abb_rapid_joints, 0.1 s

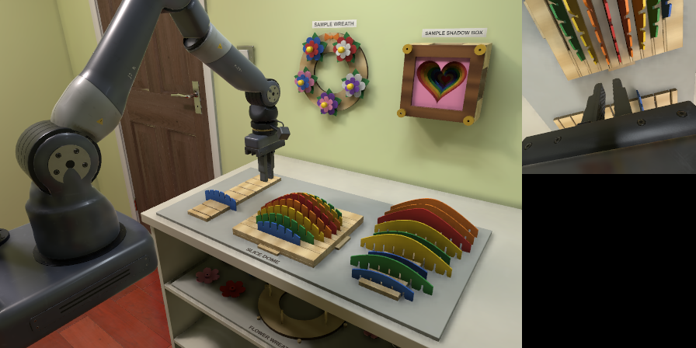R joints 8 47 83 0 50 82, 540 -68 120, 0 -1 -100, -100 0 0, 14. Torso joints 575. Base. Camera -189 -678 518, 70 61 -38, 64 -77 -5
MoveAbsJ [8.0,46.7,83.0,-0.4,50.3,82.3], vmax, fine, tool0;
g_MoveTo 14.3;
Set_torso [574.8];
Set_base [0.0,0.0,0.0];

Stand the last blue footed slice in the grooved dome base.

MoveAbsJ [2.7,45.7,87.6,-0.1,46.8,87.4], vmax, fine, tool0;
